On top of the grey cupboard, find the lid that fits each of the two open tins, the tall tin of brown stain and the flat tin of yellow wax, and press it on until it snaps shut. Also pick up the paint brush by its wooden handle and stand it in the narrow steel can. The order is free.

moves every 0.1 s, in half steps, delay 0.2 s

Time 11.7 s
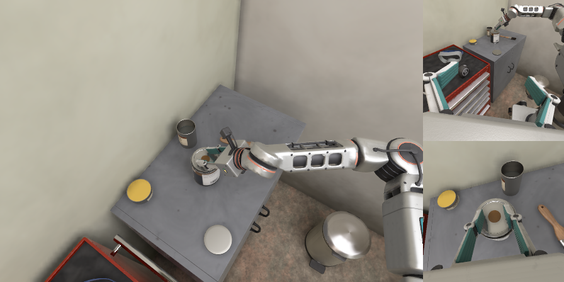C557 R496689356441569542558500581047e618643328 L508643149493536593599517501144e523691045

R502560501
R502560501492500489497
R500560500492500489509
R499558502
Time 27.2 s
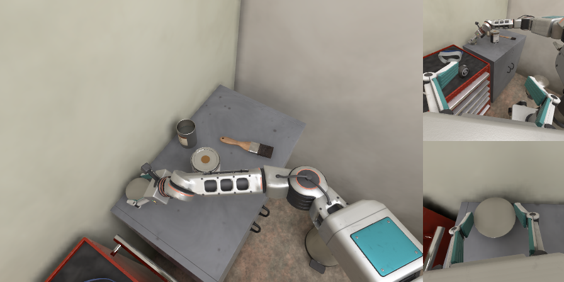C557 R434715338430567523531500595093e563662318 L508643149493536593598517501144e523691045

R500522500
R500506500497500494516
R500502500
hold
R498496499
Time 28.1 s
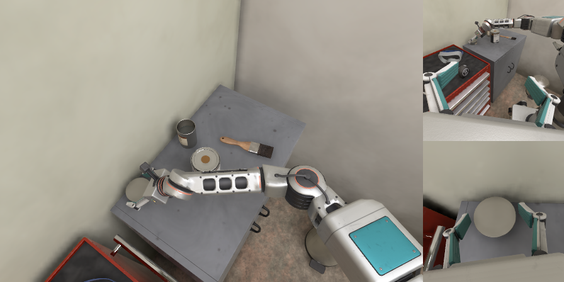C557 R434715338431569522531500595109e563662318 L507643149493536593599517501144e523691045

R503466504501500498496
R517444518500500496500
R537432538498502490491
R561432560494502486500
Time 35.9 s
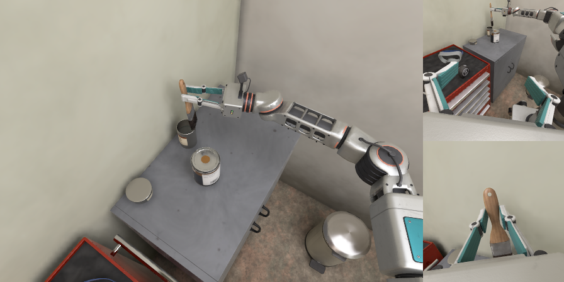C557 R480652395402495518518501598028e608649329 L507643149493536593599517501144e522691045

hold
hold
hold
hold
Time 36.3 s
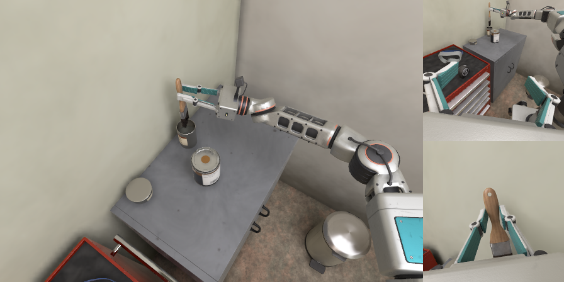C557 R478652395403487518518500598028e605648329 L507643149493536593599517501144e523691044

R500514500
R500534500499500502500
R500566500
R498592499
R500608500
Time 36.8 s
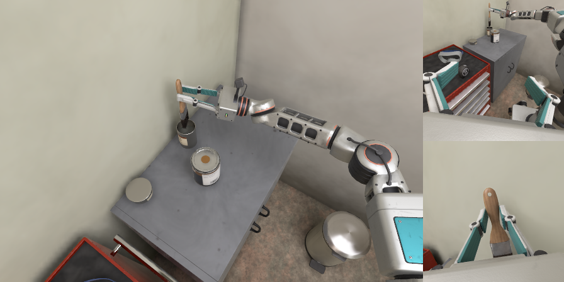C557 R478655395403486518518500598028e604649329 L507643149493536593599517501144e523691044

R500612500
R502600501
R500584500
R500560500
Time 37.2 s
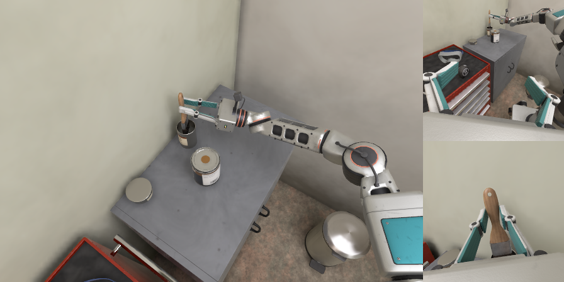C557 R478672395403486518518500598028e597651329 L507643149493536593599517501144e523691044

R500540500
R500522500
hold
hold
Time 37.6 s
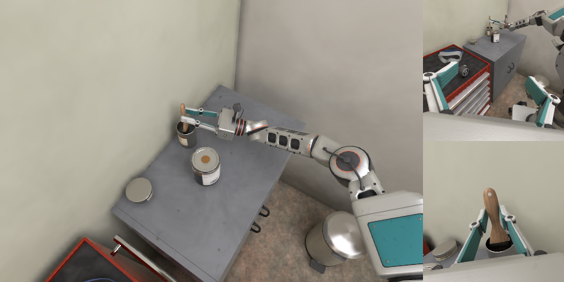C557 R478682395403486518518500598028e593654328 L507643149493536593599517501144e523691044

hold
hold
hold
R500502500500500500534
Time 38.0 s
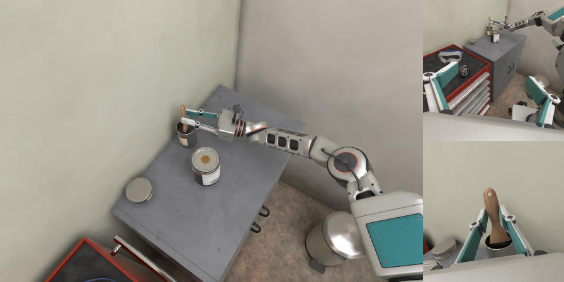C557 R478683395403486518518500598028e593654328 L507643149493536593599517501144e523691044

hold
hold
hold
hold
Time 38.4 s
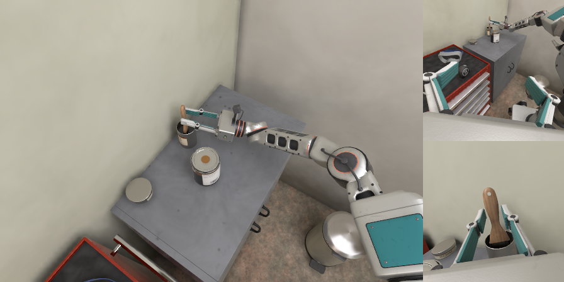C557 R478683395403486518518500598061e593654328 L507643149493536593599517501144e523691044

hold
R507498499
R522498496
R549494492
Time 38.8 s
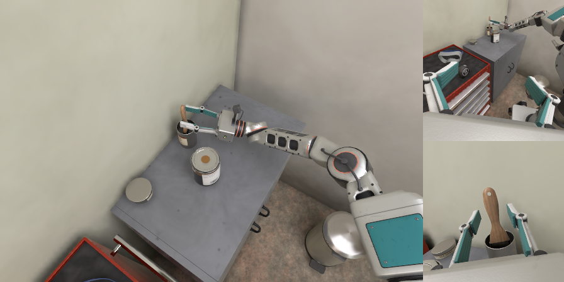C557 R478683395403486518518500598062e593654328 L507643149493536593599517501144e523691045

R580492486
R605488481
R617486476
R609488479
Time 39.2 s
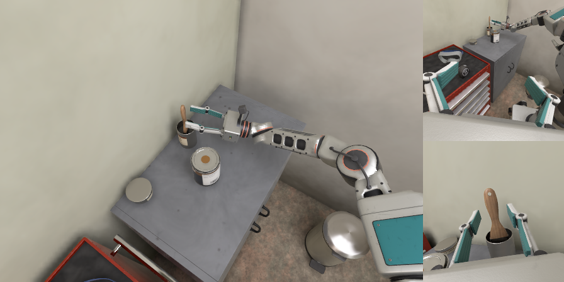C557 R487682394403486519519500598062e607652329 L507643149493536593599517501144e523691045

R585490482
R554494488
R529496493
hold
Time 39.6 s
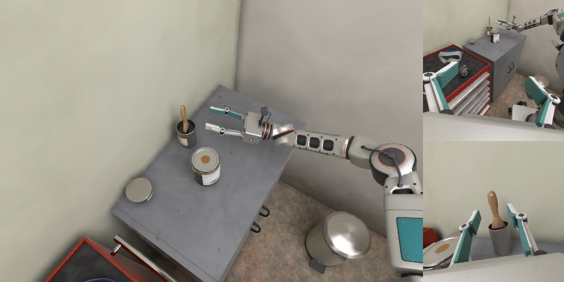C557 R503680390403486519519500598062e623650327 L507643149493536593599517501144e523691044

hold
hold
hold
hold
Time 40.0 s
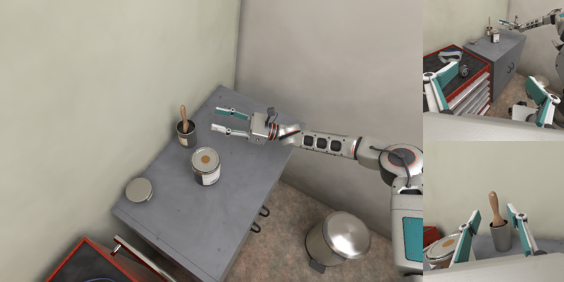C557 R506680390403486518519500598062e624649327 L507643149493536593599517501144e523691045

hold
hold
hold
hold
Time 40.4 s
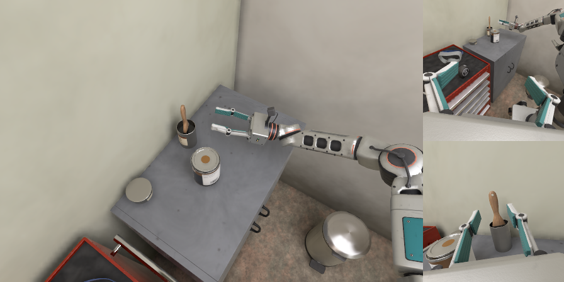C557 R506680390403486518518500598062e624649327 L507643149493536593599517501144e523691045

hold
hold
hold
hold
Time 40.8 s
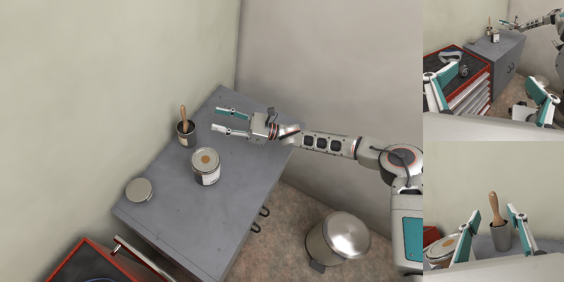C557 R506680390403486518518500598062e624649327 L507643149493536593599517501144e523691045

done
